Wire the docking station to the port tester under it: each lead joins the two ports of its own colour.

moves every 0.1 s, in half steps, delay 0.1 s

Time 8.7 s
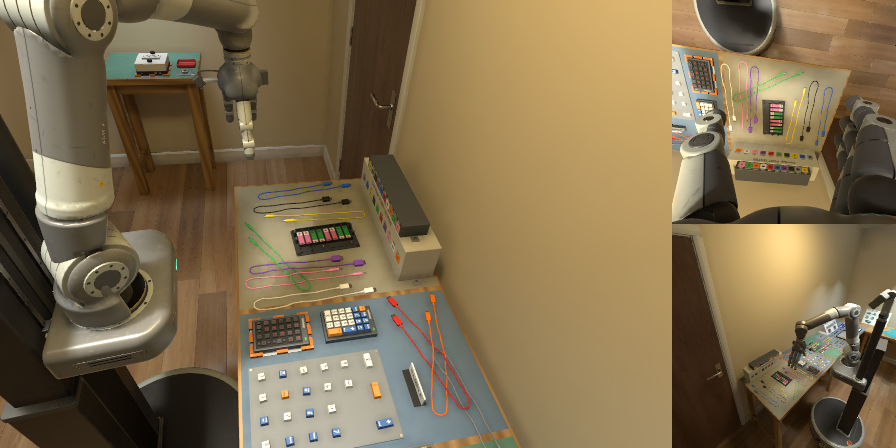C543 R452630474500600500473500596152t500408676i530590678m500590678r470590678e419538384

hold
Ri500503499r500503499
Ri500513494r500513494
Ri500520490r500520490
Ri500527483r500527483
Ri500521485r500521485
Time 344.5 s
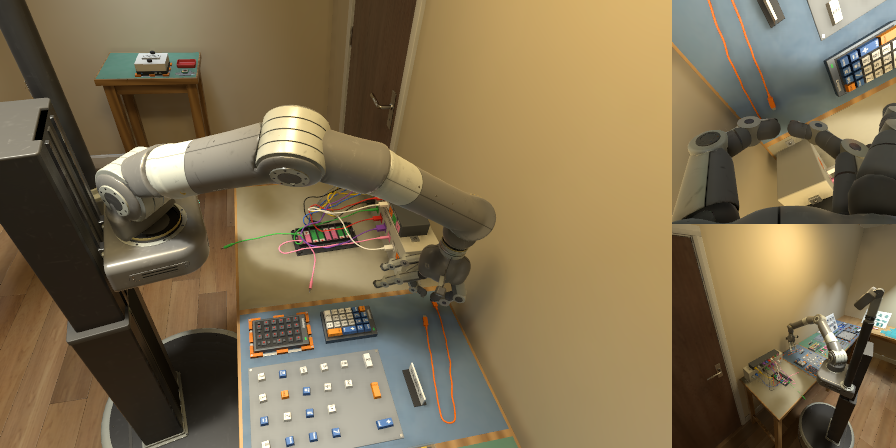C543 R572696400493600503406492534008t500483658i530624657m500515660r470624657e491581379

R506498499500488500500
R508502498500488500500e504514490
R507502497500488500500e502522478
R501502498500488500500e502532463
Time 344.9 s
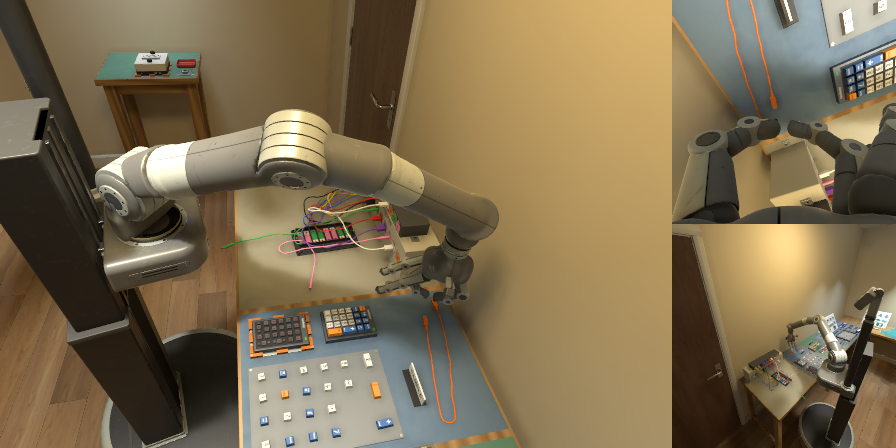C543 R573696399493600502403493523008t500483658i530624657m500515660r470624657e492583378

R502504501499486502500e500554443
R507502497500488500500e499574431
R510498492501494498500e495568440
R504496493e496550462
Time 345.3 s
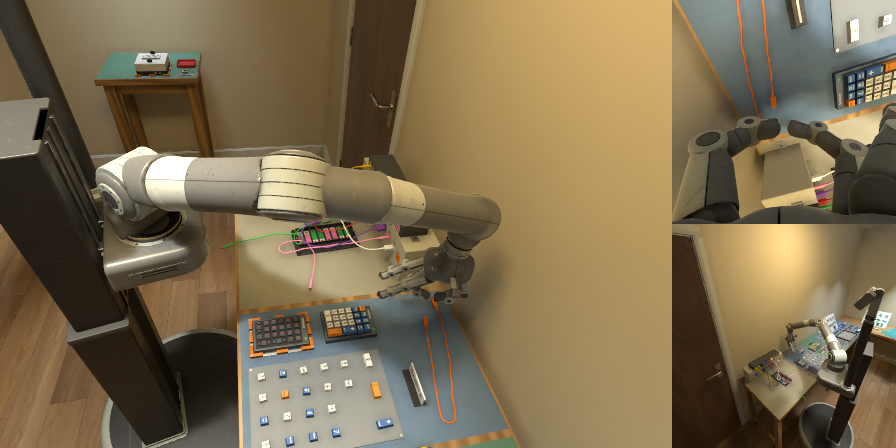C543 R574696399492600501401492513008t500483658i530624657m500515660r470624657e492594367

Re498530480
hold
hold
hold
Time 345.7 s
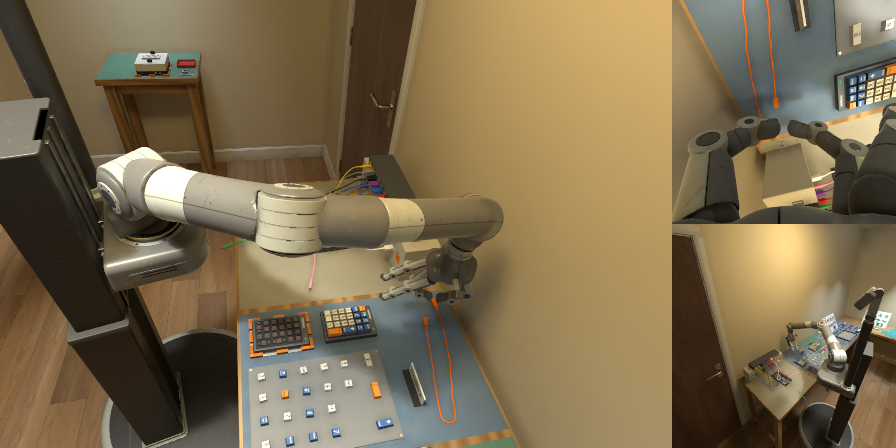C543 R575696398493600501401493513008t500483658i530624657m500515660r470624657e491601361

hold
R504520498500506500500
R508542495500512500500
R510562495499516502500
R511574493499518502500e516556505
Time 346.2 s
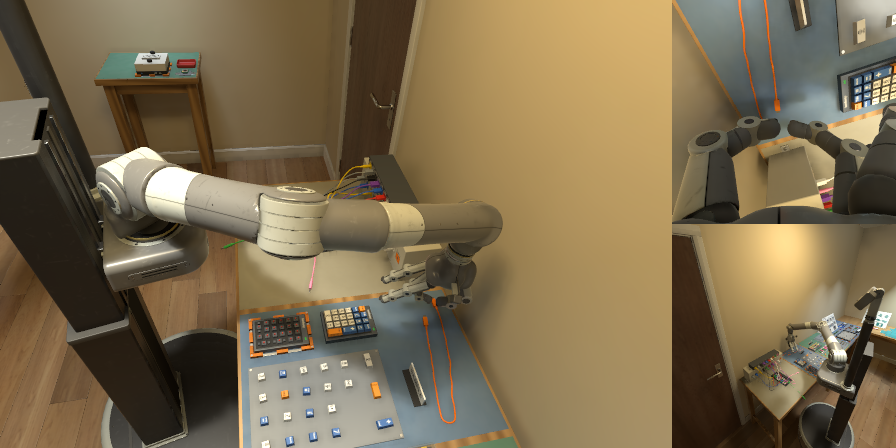C543 R575700398493600501402493517008t500483658i530624657m500515660r470624657e492604362

R508582495500512500500
R504580498500506500500
R501572498
R500560500
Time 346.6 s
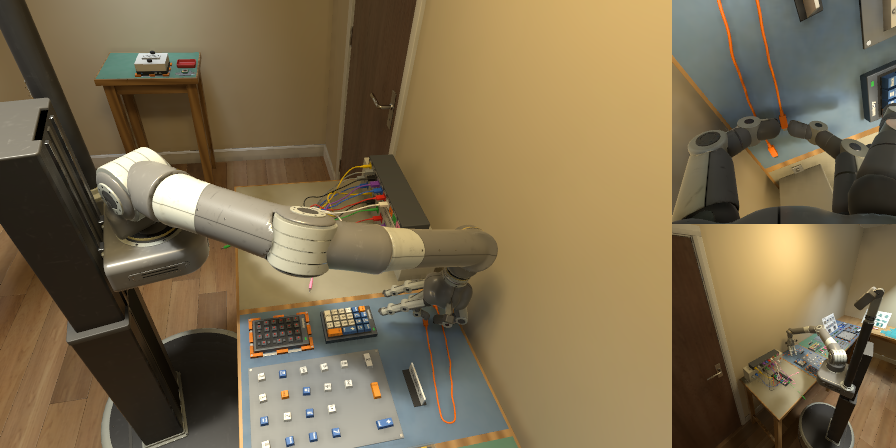C543 R577718397491600502404491527008t500483658i530624657m500515660r470624657e496616364

R500542500
R500524500
hold
hold
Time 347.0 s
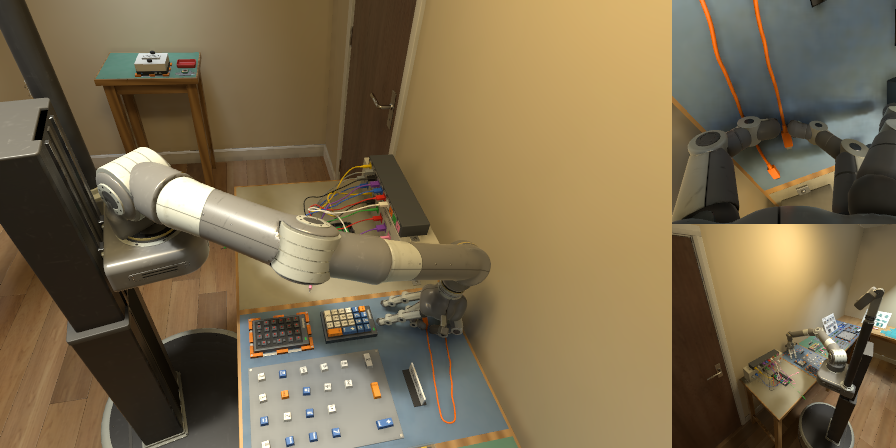C543 R577728397492600502404492527007t500484657i530624657m500515660r470624657e497622365

Rt500499501
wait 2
R496502502t500499502
R495502504
Rt500499502
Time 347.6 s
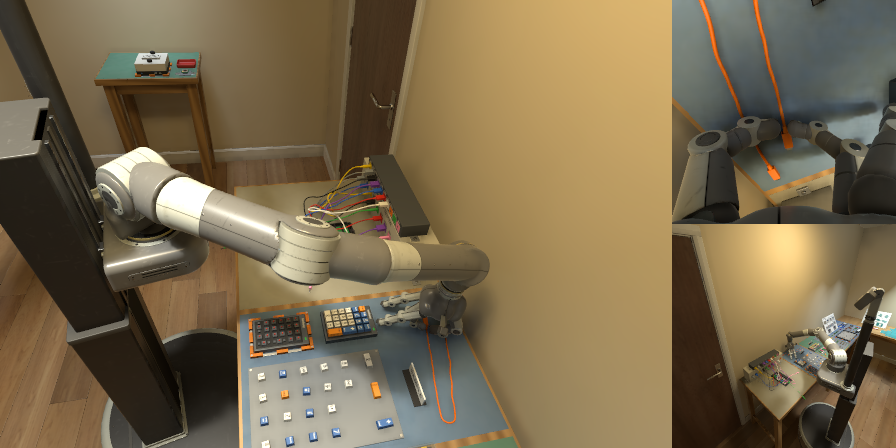C543 R577728397492600502404492527008t500483657i530624657m500515660r470624657e497621365

R498504503
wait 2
R497504505
hold
R497504505t500499501
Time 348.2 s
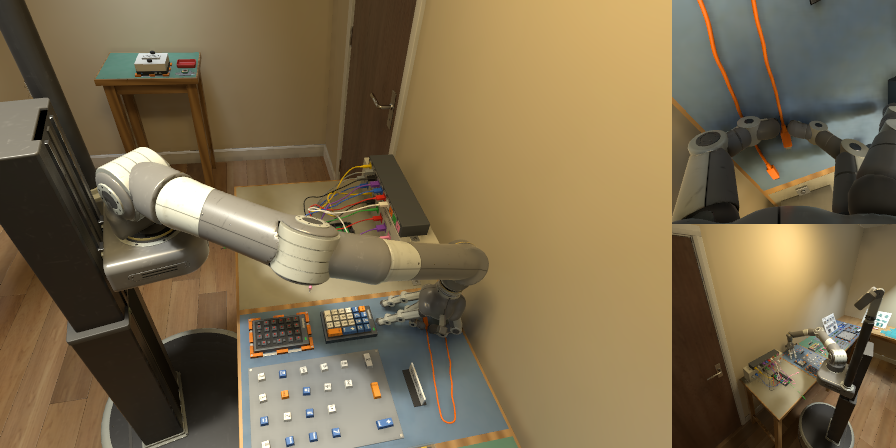C543 R577727397492600502404492527008t500483658i530624657m500515660r470624657e497621365

hold
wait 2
Rt500505500m500496500
hold
Rm500495500
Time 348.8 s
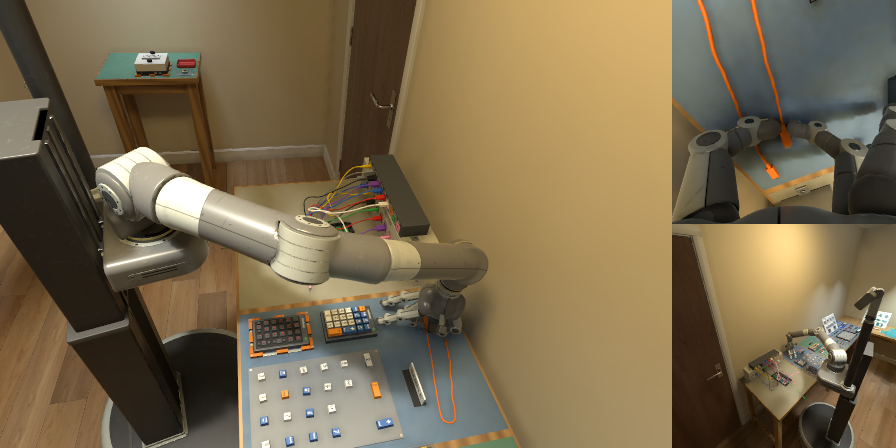C543 R577727398492600502404492527005t500484658i530624657m500513660r470624657e497621365

Rt500504500m500500501
Rt500501499i500498502m500496498r500498502
Rt500502499i500496503m500495498r500496504
R497498501i500495504r500495504
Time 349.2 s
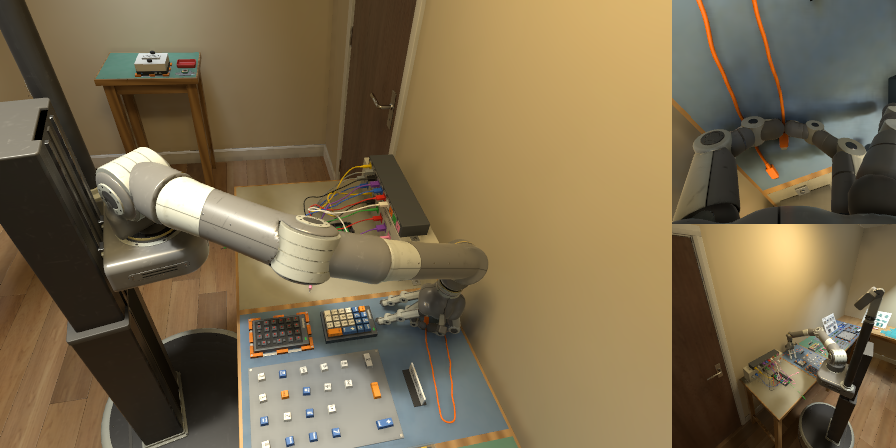C543 R577728398492600502404492527000t500488657i530624658m500510660r470624658e497621365

R497486501i500496503r500496504e494498491
R499468497501502498500t500503499i500497502m500495498r500497502e494488487
R499450494503508499500i500497502m500494497r500497502
R498430492503512499500t500504498i500496503r500497502
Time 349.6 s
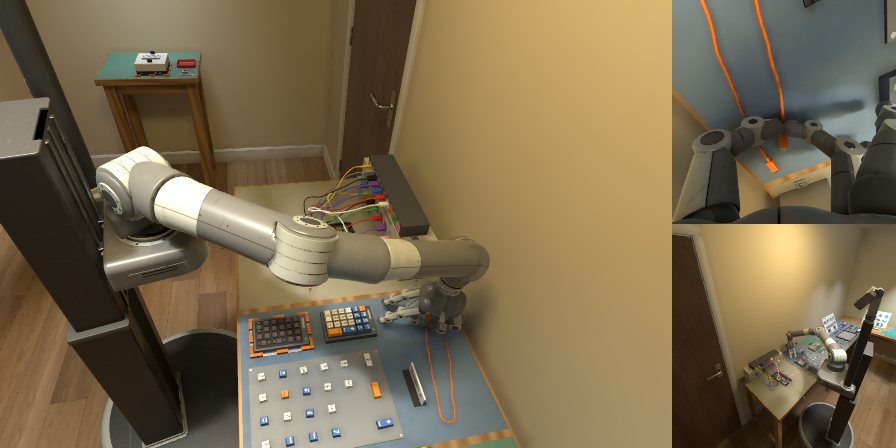C543 R577723397493600502404492528000t500488657i530618662m500509660r470618662e496620363

R495412490501514498500t500505498i500496503m500493496r500495504
R495402490502518497500i500496503m500492496r500493505e476442478
R496400491504518498500t500505497i500495504m500491495r500493505e473448478
R497400493506520499500t500506497i500495504r500495503e475448484
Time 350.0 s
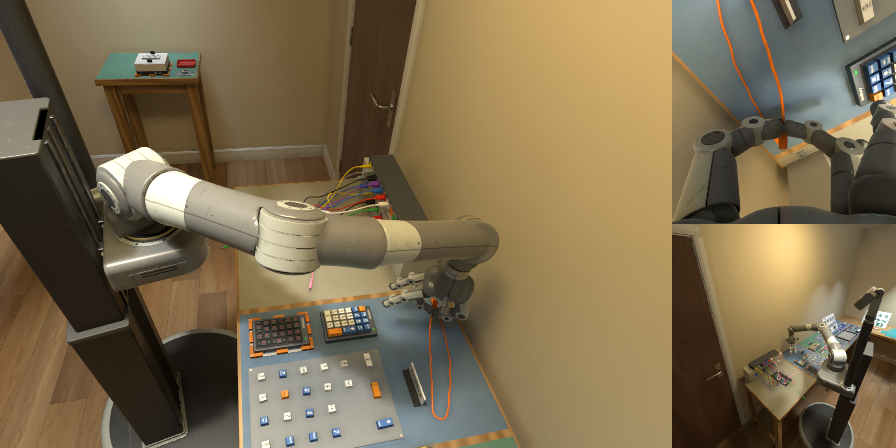C543 R576700395495600505409494541000t500488658i530613666m500509660r470611668e490605358

R499398497507522497500i500496503m500489494e474448486
R498398503508522495500t500507496m500489493e473450487
R500396507508522495500m500488493r500501500e473452490
R502394508508524495500t500508495m500487492r500501499e472454492
